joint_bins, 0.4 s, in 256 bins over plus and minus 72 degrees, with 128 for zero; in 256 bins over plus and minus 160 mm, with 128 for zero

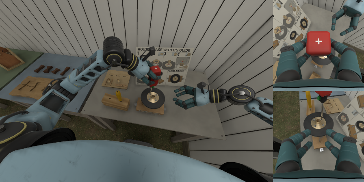R joints 25 84 -43 125 -54 43 -157, 389 -161 229, 15 81 -57, 98 -18 0, 35, tips 18 -26 130, 19 26 131, -19 25 131, -19 -25 131. L joints 50 33 -45 127 -115 79 -82, 430 -16 324, 31 -65 -70, -91 -42 0, 35, tips 19 25 131, 19 -25 131, -19 -25 130, -19 26 131. Torso joints 815. Base. Head 10 57. Camera 120 11 652, 53 10 -84, 17 -98 0

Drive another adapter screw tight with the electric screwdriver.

128 128 128 128 128 128 128 79 128 128 128 128 128 128 128 128 128 128 128 128 128 128 128 128 128 128 128 44 128 128 128 128 128 128 128 128 128 128 128 128 128 128 128 128 128 128
